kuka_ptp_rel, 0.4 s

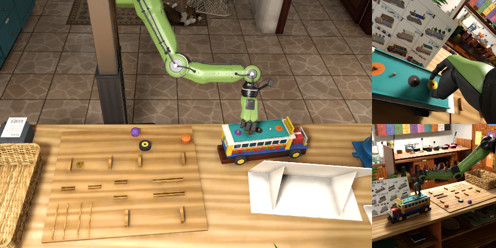R joints 24 38 70 -94 82, 480 -551 166, 0 5 -100, -14 -99 -5, 14, tips 7 27 125, 24 67 126, 6 45 69, -10 42 61. Torso joints 893. Base. Camera 105 -1492 1172, 9 69 -72, 100 -8 4

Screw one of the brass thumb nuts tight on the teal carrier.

PTP_REL {A1 -0.02, A2 0.00, A3 0.06, A4 -0.04, A5 0.01}
GRIP(2.3)
SET_thumb({thumb_x -2.7, thumb_y 8.8, thumb_z -0.4})
SET_index({index_x 3.4, index_y -9.1, index_z -1.0})
